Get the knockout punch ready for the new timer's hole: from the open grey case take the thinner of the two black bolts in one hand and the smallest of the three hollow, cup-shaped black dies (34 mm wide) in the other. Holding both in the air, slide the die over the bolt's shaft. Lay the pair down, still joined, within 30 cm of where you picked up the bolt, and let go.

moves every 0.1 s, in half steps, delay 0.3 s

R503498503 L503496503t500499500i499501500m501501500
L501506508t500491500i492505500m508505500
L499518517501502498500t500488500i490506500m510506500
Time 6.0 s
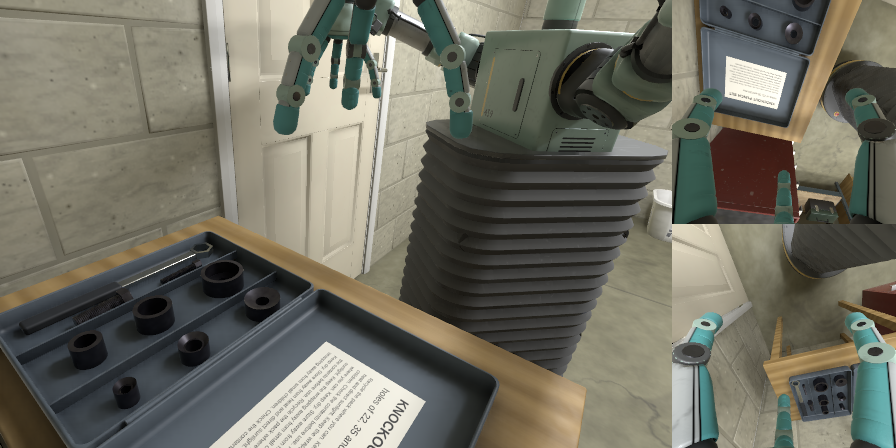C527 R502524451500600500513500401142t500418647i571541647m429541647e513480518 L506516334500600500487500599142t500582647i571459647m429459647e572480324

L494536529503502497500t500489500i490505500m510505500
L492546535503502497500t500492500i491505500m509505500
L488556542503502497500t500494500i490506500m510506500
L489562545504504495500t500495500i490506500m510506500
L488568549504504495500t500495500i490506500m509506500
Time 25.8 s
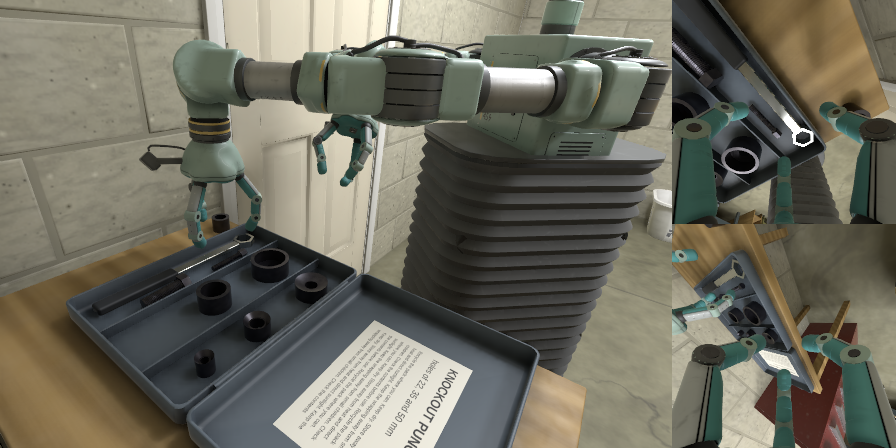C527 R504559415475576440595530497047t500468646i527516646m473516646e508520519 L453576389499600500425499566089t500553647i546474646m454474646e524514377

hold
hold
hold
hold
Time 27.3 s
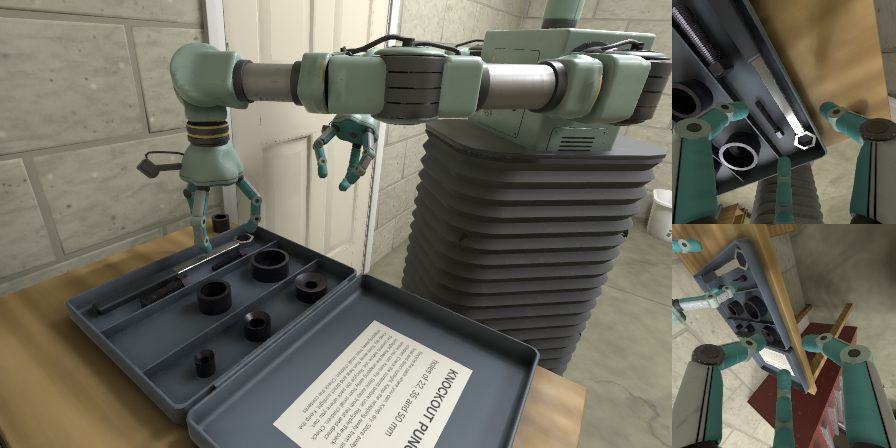C527 R505560414475574438594533501047t500468646i527516646m473516646e508520519 L453576388500600500420501559089t500553647i546474646m454474646e524514378

L504532501
L506522502
L506510502
hold
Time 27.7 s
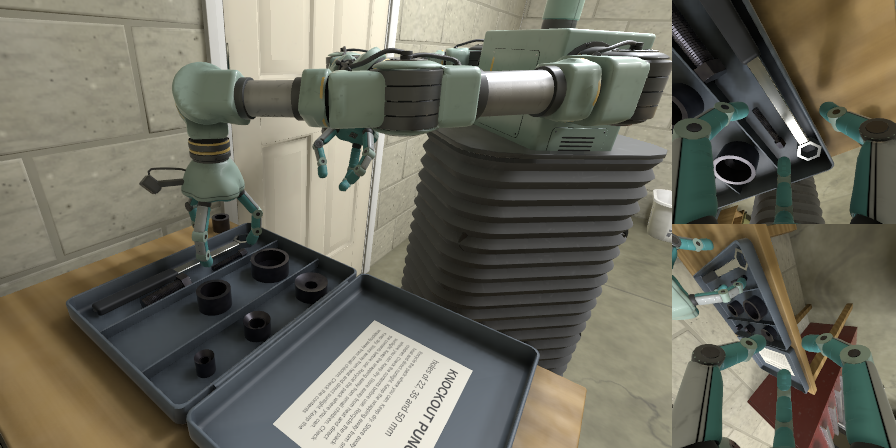C527 R504560414475574438594533501047t500468646i527516646m473516646e508520519 L453584387500600501420500559089t500553647i546474646m454474646e524519378

L506498499
hold
hold
hold
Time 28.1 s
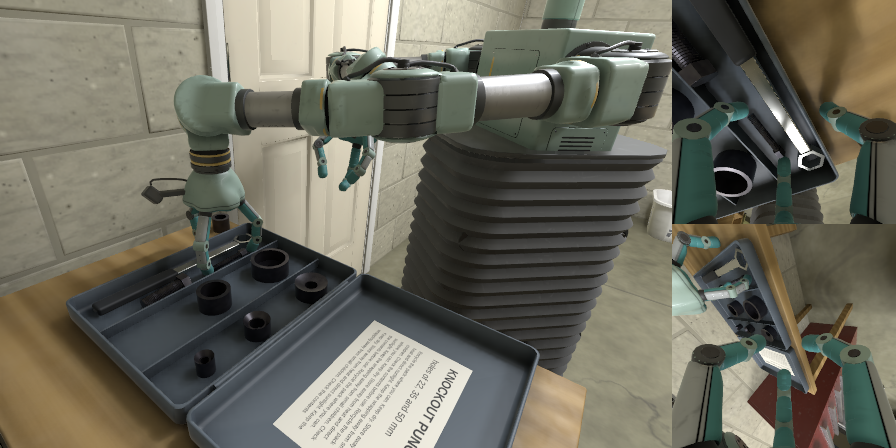C527 R505560414475574438594533501047t500468646i527516646m473516646e508520519 L453586387500600500420500559089t500553647i546474646m454474646e524520378

L504498501500498500500
Lt500496500i496502500m504502500
L504498501500498500500t500495500i495503500m505503500
Lt500495500
Lt500499500i499501500m501501500
Lt500494499i492505499m508505499
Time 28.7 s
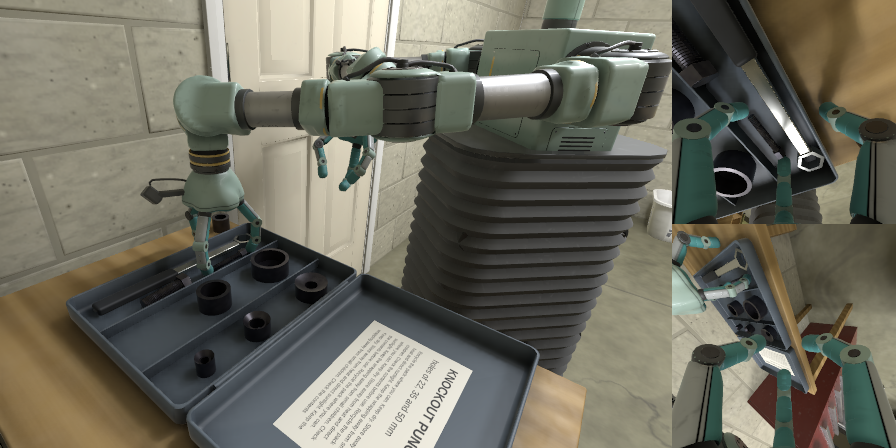C527 R505560414475574438594533501047t500468646i527516646m473516646e508520519 L453586387500600500419500559084t500550647i544475646m457475646e523520380

Lt500488498i484509497m516509497
Lt500484497i479512496m521512496
Lt500503501i499499501m501498501
Li499496501m500495501
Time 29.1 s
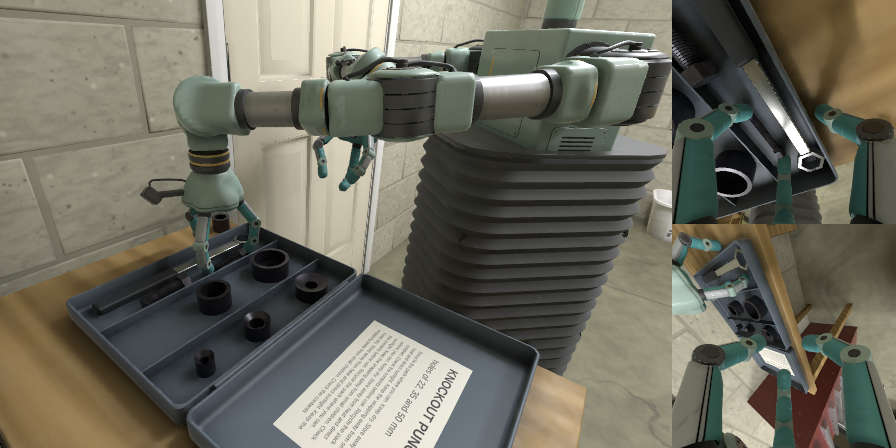C527 R505560414475574438594533501047t500468646i527516646m473516646e508520519 L453586387500600500419500558073t500543646i541478646m460479646e523520380

L507498501t500509501i500495501m499494501
Lt500503500i498495500m501495500
hold
Lt500499500m503497500
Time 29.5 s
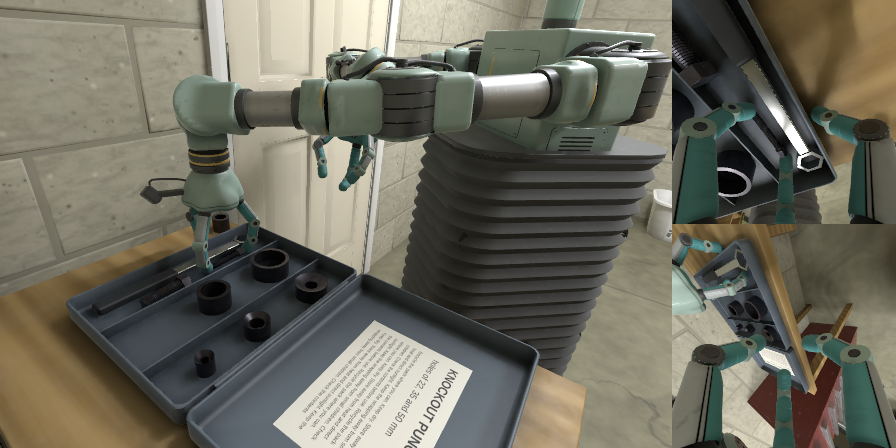C527 R505560414475574438594533501047t500468646i527516646m473516646e508520519 L453586387500600500419500558076t500545647i541478647m459478647e523520380

Li497498500
Li497499501m503499500
Lm504500500
Li496500501
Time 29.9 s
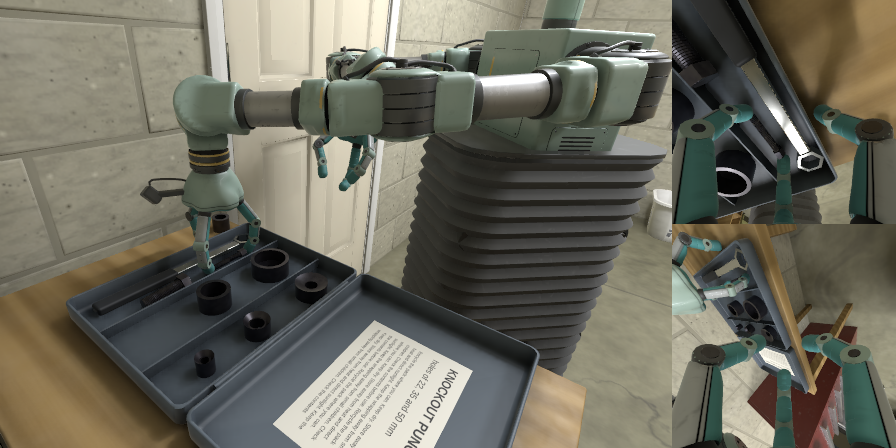C527 R505560414475574438594533501047t500468646i527516646m473516646e508520519 L453586387500600500419500558078t500546646i541476646m459475647e523520380

Lm504501500
Li496501500m504502500
L507496501
L507490501m505502500
L507476501
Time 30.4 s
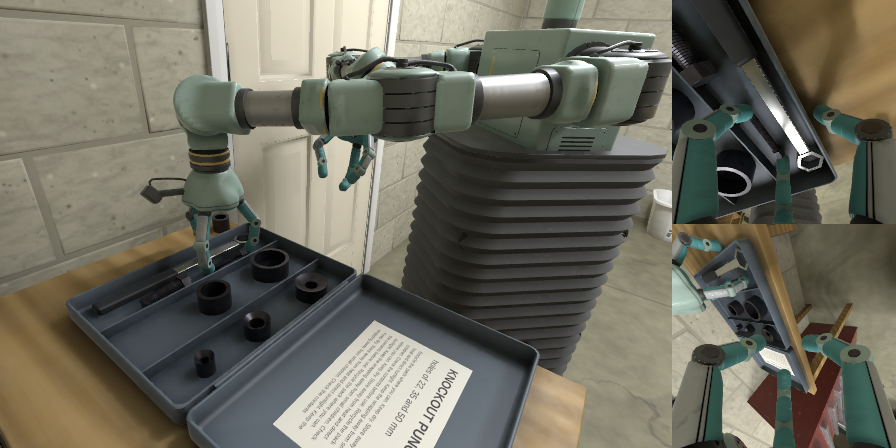C527 R505560414475574438594533501047t500468646i527516646m473516646e508520519 L453586387500600500419500558078t500546646i541476647m459475647e523520380

L507460498i495501499m505502499
L512442495i495502499m505502499
L524436486e512474458
L547448469i495502499m506502499
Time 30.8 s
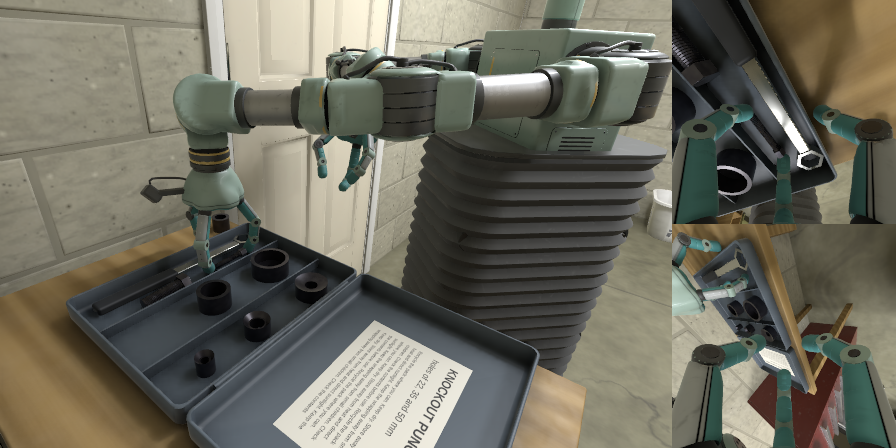C527 R504560414475574438594533501047t500468646i527516646m473516646e508520519 L453584387500600500419500559078t500546646i541476647m459476647e524518378

L570472449i494501499
L589490433i494501499
L597496427m506501500
L600496427500502500500
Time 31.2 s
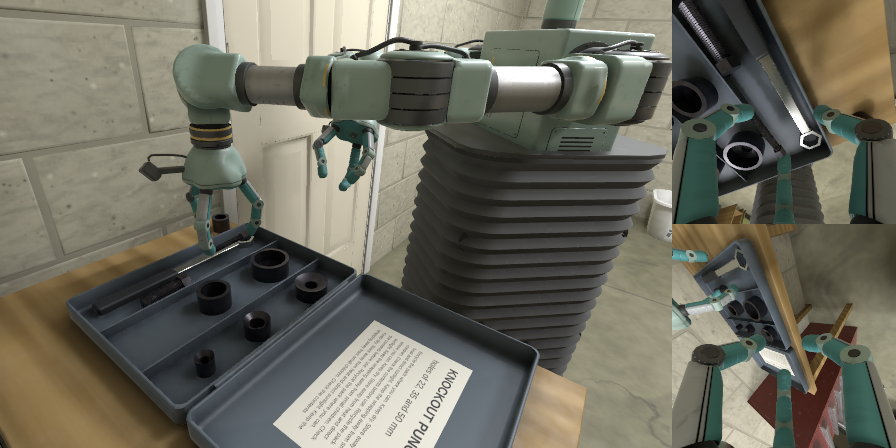C527 R505560414475574438594533501047t500468646i527516646m473516646e508520519 L458575384500600500419500559077t500546646i541477647m460477646e528514364

L600496427i493501499
L600496427
L600496427501502498500
L600496427m507500499
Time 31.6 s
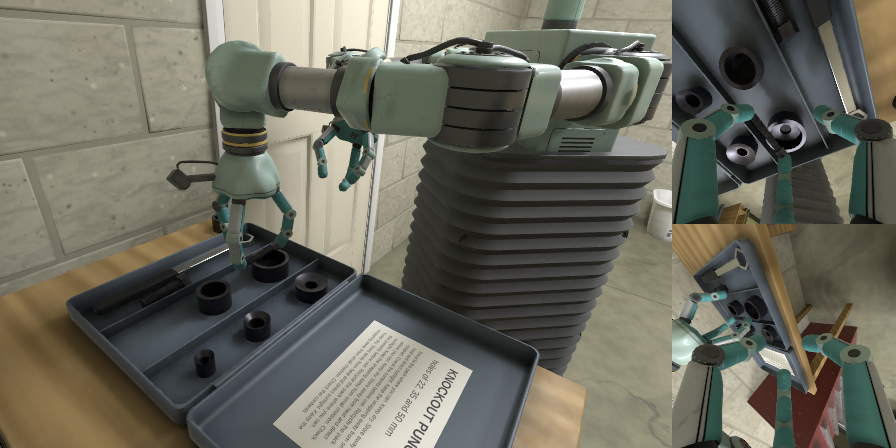C527 R505560414475574438594533501047t500468646i527516646m473516646e508520519 L474575370499600500419499559076t500546646i541477646m459478647e542514341

L600496427
L598496425i493501500m508500499
L598496425498502499500
L593502429
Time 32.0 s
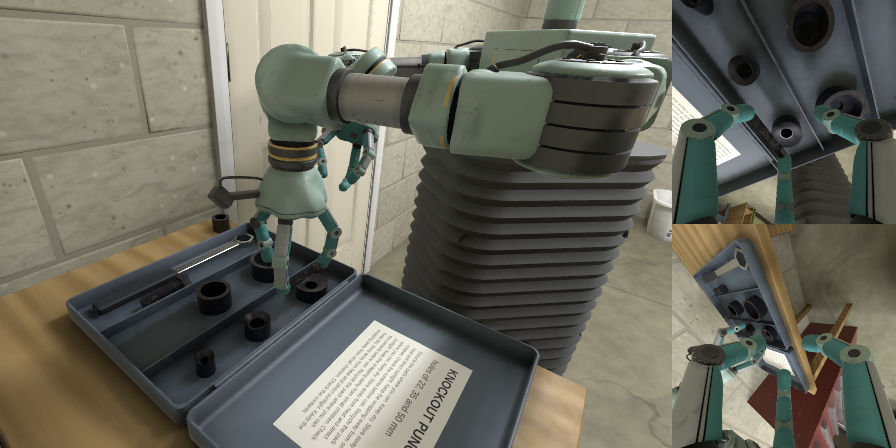C527 R505560414475574438594533501047t500468646i527516646m473516646e508520519 L491574357499600500420499560076t500546646i540477646m459477647e559514326

L585512435
L560532456i492501499
L533552478m508502499
L511556496
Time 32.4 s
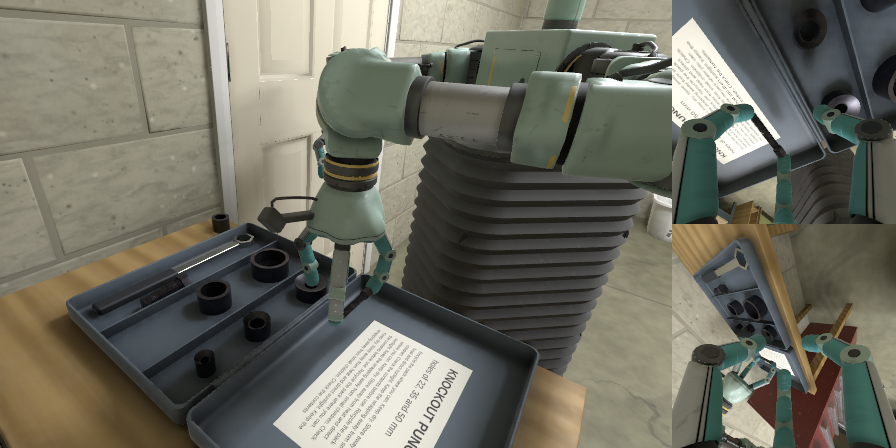C527 R505560414475574438594533501047t500468646i527516646m473516646e508520519 L508575343499600500420499560077t500546646i541477647m460477647e576514316

L502548501
L500526503i491501499
L500510503
hold
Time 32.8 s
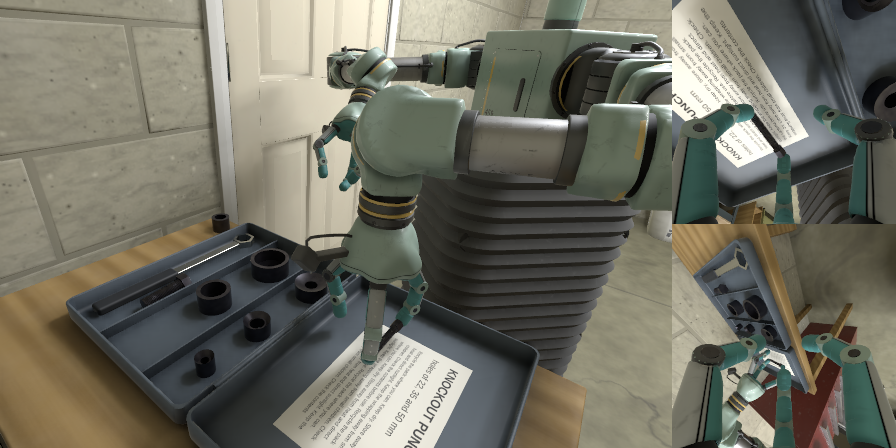C527 R505560414475574438594533501047t500468646i527516646m473516646e508520520 L514584338500600500420500560076t500546646i541477647m460477647e580517314

hold
hold
R505506488 Lt500503500i493499499m506500499
R509514471 Lt500507500i497497499m502498499
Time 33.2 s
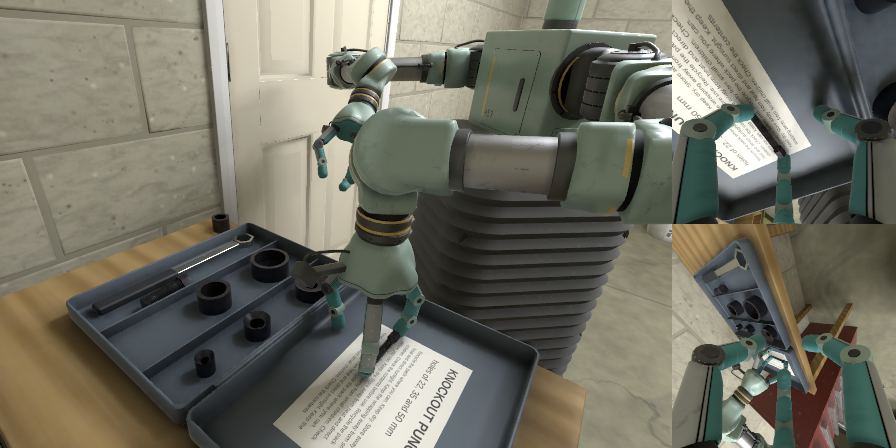C527 R505560414475574438594533501047t500468646i527516646m473516646e508520519 L514586339500600500420500560076t500546646i541477647m460477646e580518314

R513524453 Li498496500m501497500
R512526442 Lt500504500i499496500m500497500
R515532435 L504492501i500497500m500497501
R516536427 L504486501m499498500
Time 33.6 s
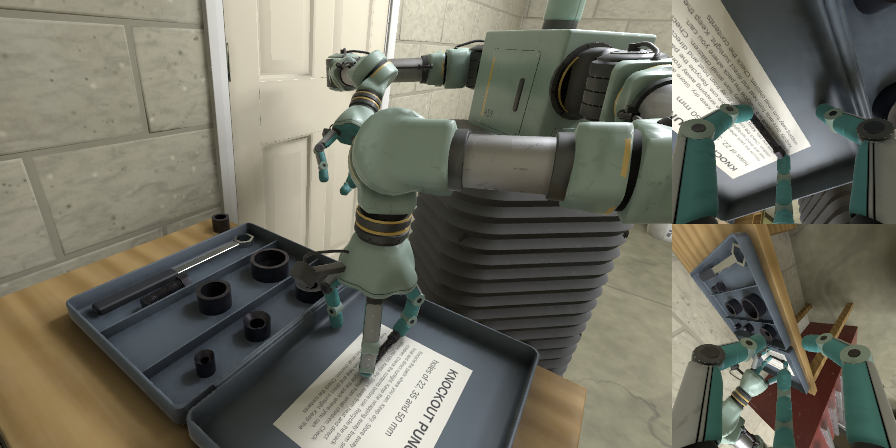C527 R505562409475574438594533502047t500468646i527516646m473516646e507522515 L514586339500600500420500560082t500551647i541475646m459476646e579518315

R517538423e508526418 L502476501i501499500m499498500
R517538423 L500466503i502500500m498499500
R513536428 L500462503i503501500m497500500
R509536435499500502500 L502462501i503501500m497501500
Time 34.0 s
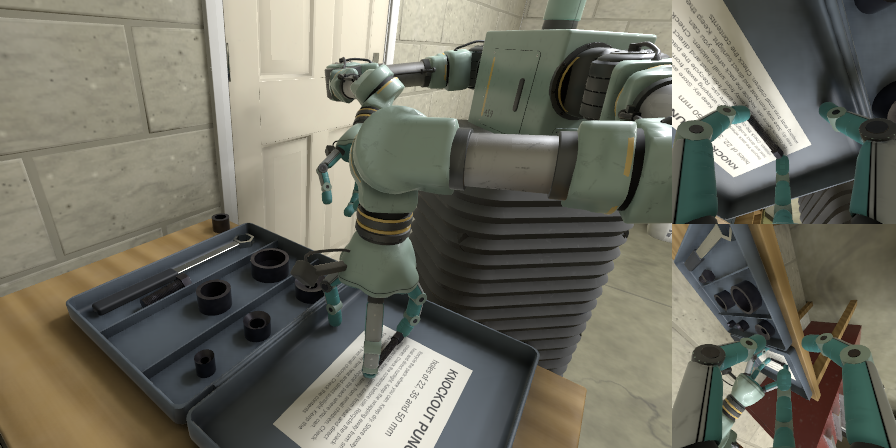C527 R508569397475575438594533502047t500468646i527516646m473516646e508527502 L514585338500600500420500560085t500552647i541472646m458473646e580517314

R503532446 L503468503
R499530457 L500472503
R496524468 L502478504i501500500
R496520476 L500484503
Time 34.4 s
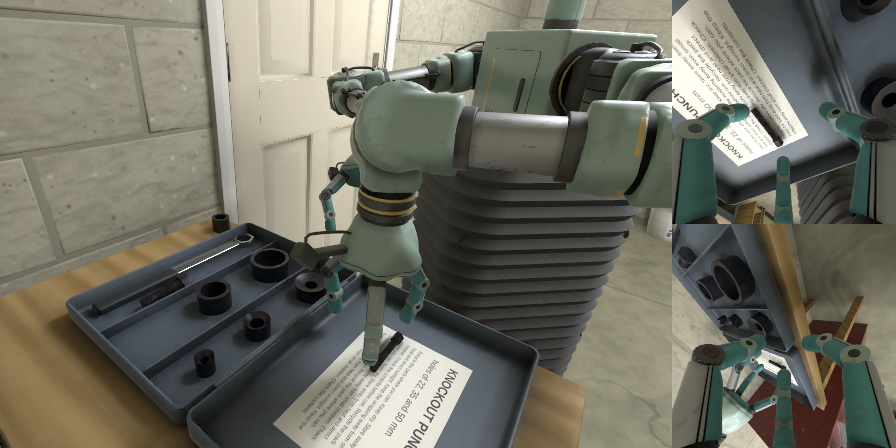C527 R509576384475574438594533501047t500468646i527516646m473516646e510531490 L514579338500600500420500560088t500552647i544473646m455474646e580515314

R499510486
L502494501
hold
hold
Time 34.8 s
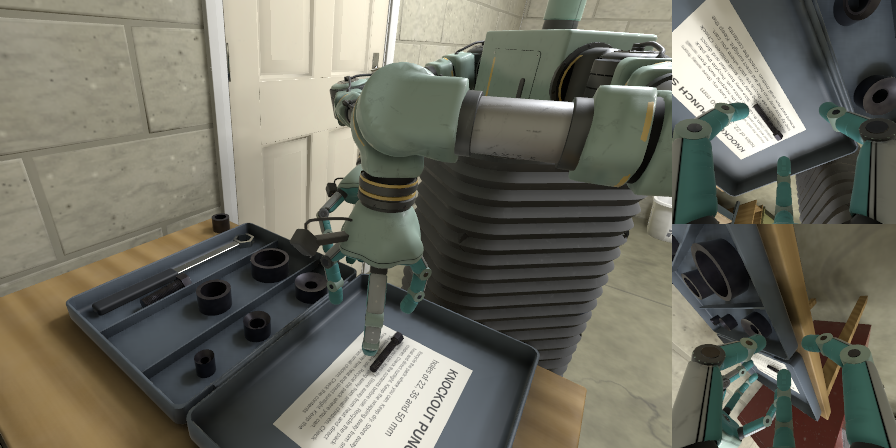C527 R508580379475574438594533501047t500468646i527516646m473516646e512535485 L514576339500600500420500560088t500552647i545474646m455474646e580514314

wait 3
R500498503 L500498503
L499498504
hold
L500496503
hold
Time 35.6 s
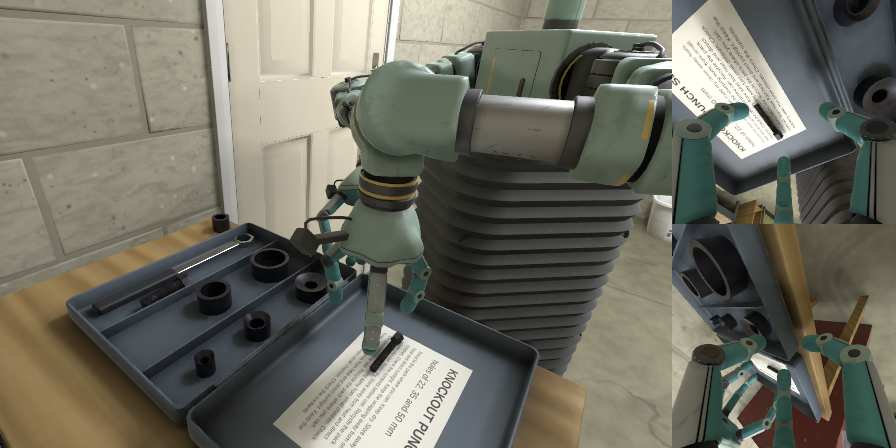C527 R508580379475574438594533501047t500468646i527516646m473516646e512535485 L514576339500600500420500560088t500552647i545474646m455474646e580514314

L502496501
hold
Lt500501501i502500501m499499501
Lt500508502i507496502m493496502
Lt500517502i516491502m484491502
Lt500523500i521488500m479488500
Lt500521498i519489498m481489498
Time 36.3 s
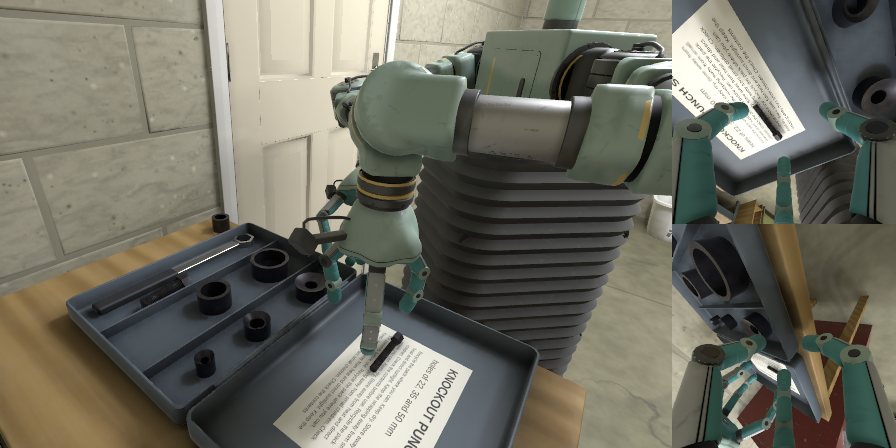C527 R508580379475574438594533501047t500468646i527516646m473516646e512535485 L513576339500600500420500560094t500555648i548473647m453472647e580514314

Lt500512498
Lt500506499
hold
hold
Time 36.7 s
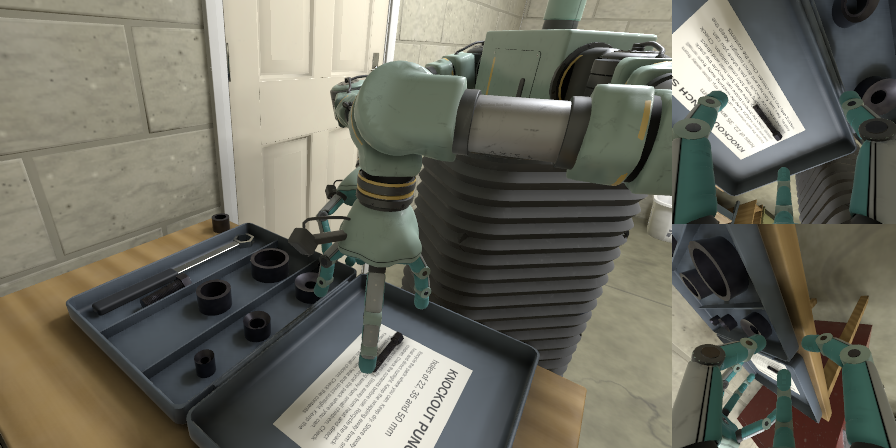C527 R508580379475574438594533501047t500468646i527516646m473516646e512535485 L513576339500600500420500560142t500580647i570460647m430460647e580514314

R496496499 L500498500500508500500t500489500i493504500m506504500
R488496495 L497498497500516500500t500488500i490506500m510506500
R484496492 L495500493500524500500t500489500i490506500m510506500
R484498492 L494500492500528500500t500493499i491505499m509505499
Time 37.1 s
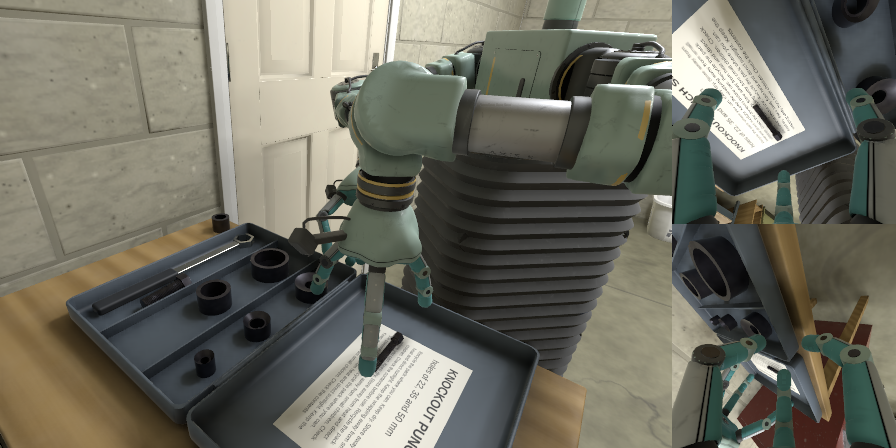C527 R508580379475574438594533501047t500468646i527516646m473516646e512535485 L513576339500600500421500561142t500580647i569460647m430460647e579514314

R486498491 L492502491500532500500t500494500i491506500m509505500
R486498491 L492502491500534500500t500495500i490506500m510506500
R486496491 L492502491500534500500t500495500i490506500m510506500
R482496490 L492502491499534502500t500493500i490506500m510506500
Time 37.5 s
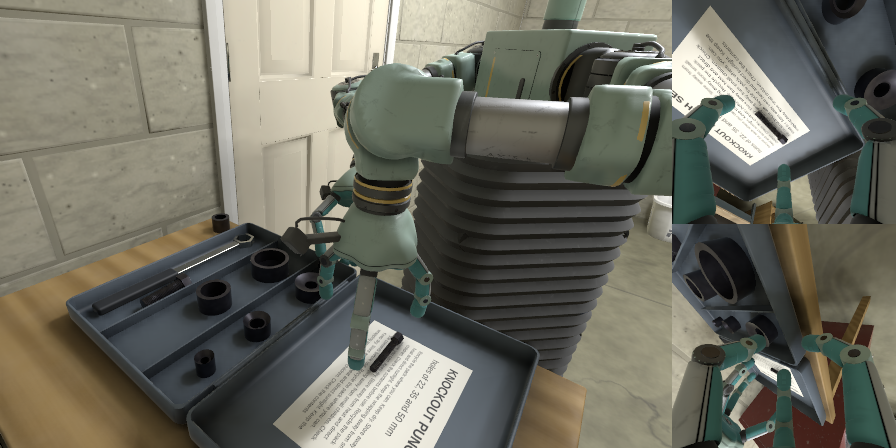C527 R505580377475574438594533501047t500468646i527516646m473516646e513535483 L512577337500600500432500573115t500566647i556468647m443467647e579514315

R479496488 L492500491499534502500t500492500i490506500m510506500
R473496483 L493502489500534500500t500492500i490506499m510506499
R465498476i498495500 L492502488500534500500t500492500i490506495m510506495
R459500474i497493500 L492504488500534500500t500492500i489506491m510506491
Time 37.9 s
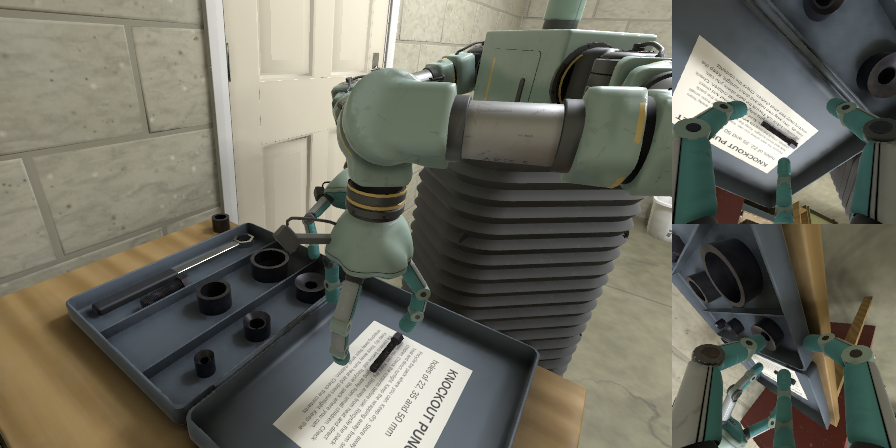C527 R502580375475575438594533501050t500468646i529520646m473516646e513534482 L510578335500600500449500586091t500559647i544475647m455474647e578513315

R456498474 L490502490500534500500t500492499i489506487m512507487
R459498477i496491500 L492502491500534500500t500489495i490505490m510506490
R463496479i496490499 L492500491500534500500t500488492i491505495m509505495
R466496482i496489499 L492502491500534500500t500488489i491505498m509505498
